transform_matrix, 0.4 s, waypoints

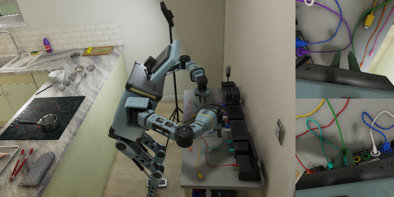R 559 -197 79, 13 -2 -99, 18 98 0, 11. L 465 204 83, 2 14 -99, -99 15 0, 23. Base. Camera 412 -1521 1239, -19 83 -53, 98 14 -13
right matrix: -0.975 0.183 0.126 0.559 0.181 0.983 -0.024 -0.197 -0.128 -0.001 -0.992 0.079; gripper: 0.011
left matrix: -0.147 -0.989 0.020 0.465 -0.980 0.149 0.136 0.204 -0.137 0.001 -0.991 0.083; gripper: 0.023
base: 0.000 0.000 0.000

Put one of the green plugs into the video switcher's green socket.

right matrix: -0.992 0.006 0.130 0.594 0.005 1.000 -0.006 -0.139 -0.130 -0.005 -0.992 0.054; gripper: 0.000
left matrix: 0.243 -0.969 -0.038 0.413 -0.960 -0.246 0.135 0.274 -0.140 0.003 -0.990 0.075
